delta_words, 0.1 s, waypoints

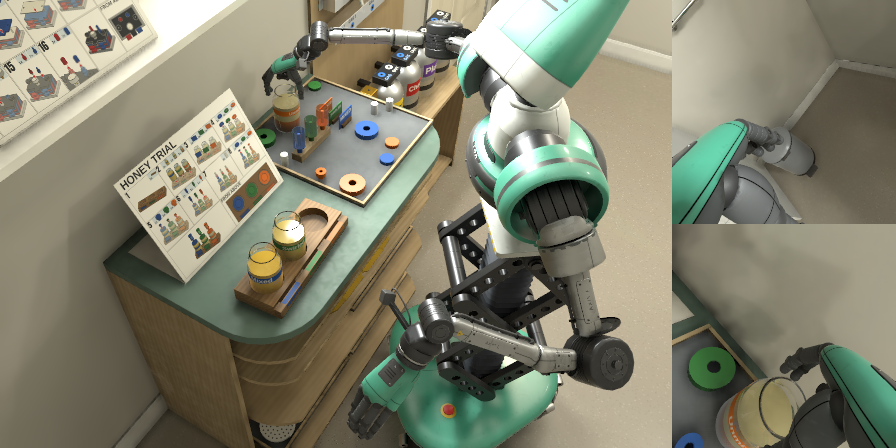R -155 1151 1544, 0 100 0, -96 0 27, 83, tips 15 -2 124, 24 96 126, 6 95 125, -10 40 66, -21 39 60. L 71 1113 550, 1 100 -1, 79 0 61, 96, tips 15 12 123, 21 -106 124, 4 -106 125, -12 -107 122, -28 -104 102. Base. Camera 2083, 0 74 67, 100 1 0

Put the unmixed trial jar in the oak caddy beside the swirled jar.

R right 0 tipaway 0 close 31t500518500i500484500m500482500r500500500l500500500 L right 0 tipaway 0 B500500500
